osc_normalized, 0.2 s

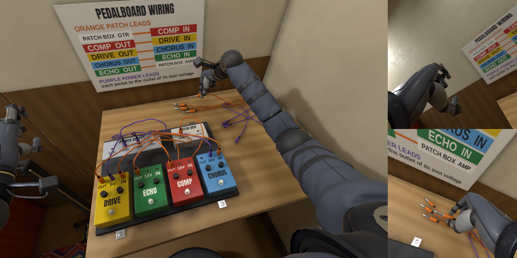R 696 -225 101, 2 26 -97, 100 -9 -1, 2, tips 15 34 124, 16 57 125, 7 45 63, -10 42 56, -22 41 51. L 521 285 228, 86 0 -50, -50 0 -86, 33, tips 15 -13 110, 15 -80 110, 7 -43 74, -10 -40 66, -21 -39 60. Base. Head -16 48. Camera 126 -22 546, 64 -19 -74, -28 -96 0

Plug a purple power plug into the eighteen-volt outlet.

[0.150, -0.066, 0.022, 0.000, -0.001, -0.118, 1.00, 0.000, 0.000, 0.000, 0.000, 0.000, 0.000, 0.000, 0.000, 0.000, 0.000, 0.000, 0.000, 0.000, 0.000, 0.000, 0.000, 0.000, 0.000, 0.000, 0.000, 0.000, 0.29, 0.000, 0.000, 0.000, 0.000, 0.000, 0.000, 0.000, 0.000, 0.000, 0.000, 0.000, 0.000, 0.000, 0.000, 0.000, 0.000, 0.000, 0.000, 0.000, 0.000]
